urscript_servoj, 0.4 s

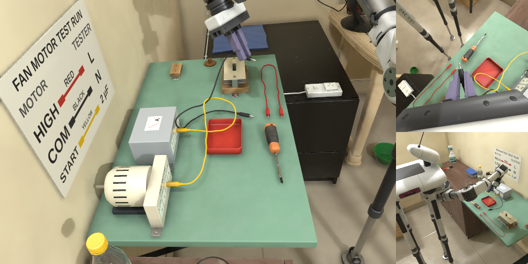R joints 79 115 -84 97 -40 109 -122, 596 -159 1080, -41 27 -87, 55 84 1, 11. Torso joints 613. Base. Camera 573 607 1485, 17 -74 -65, -99 -12 -11
servoj([1.3731, 2.0000, -1.4726, 1.6915, -0.6994, 1.9015, -2.1363])
rq_move(230)
set_torso([0.613])
set_base([0.000, 0.000, 0.0000])

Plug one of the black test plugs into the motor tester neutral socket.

servoj([1.4244, 1.9813, -1.3005, 1.6620, -0.5786, 1.7971, -1.5456])
rq_move(255)
